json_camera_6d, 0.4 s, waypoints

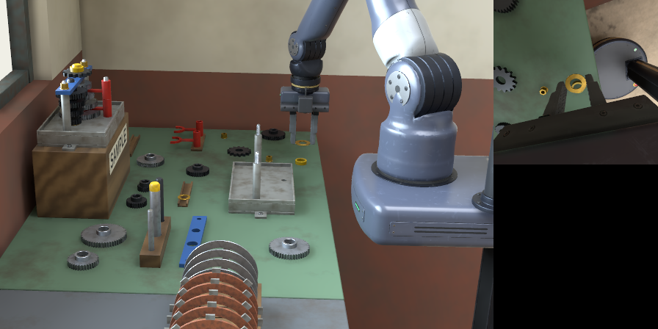R 133 -62 1876, -2 93 37, 100 2 -1, 35. Camera 669, 2 -93 -36
{"arm": {"position": [0.133, -0.062, 1.876], "rotation": [0.022, -0.368, 0.929, 1.000, 0.022, -0.015], "gripper": 0.035}}

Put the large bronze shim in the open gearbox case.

{"arm": {"position": [0.127, -0.047, 1.782], "rotation": [0.021, -0.365, 0.931, 1.000, 0.028, -0.012], "gripper": 0.030}}
